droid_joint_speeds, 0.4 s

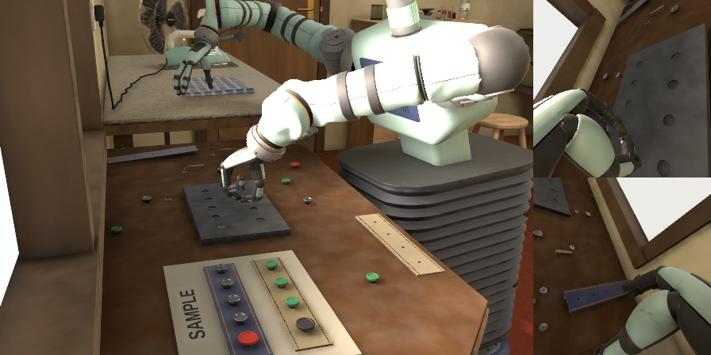R joints 77 103 -44 121 115 -68 39, 521 -295 164, 0 0 -100, 91 42 0, 81, tips 13 -10 103, 18 89 104, 3 90 105. L joints 108 77 -95 100 120 -41 -4, 605 200 54, 1 -1 -100, -61 79 -1, 3, tips 15 -27 91, 15 -48 92, 6 -38 54. Torso joints 102. Base. Camera 926 990 406, -40 -85 -34, -91 42 0

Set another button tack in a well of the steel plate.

[0.00, 0.00, 0.00, 0.00, 0.00, 0.00, 0.00, 0.00, 0.000, 0.000, 0.000, 0.000, 0.000, 0.000, 0.000, 0.000, 0.000, -0.08, 0.20, 0.01, 0.19, -0.04, 0.05, -0.07, 1.00, 0.000, 0.000, 0.000, 0.000, 0.000, 0.000, 0.000, 0.000, 0.000, 0.000, 0.000, 0.000, 0.000]
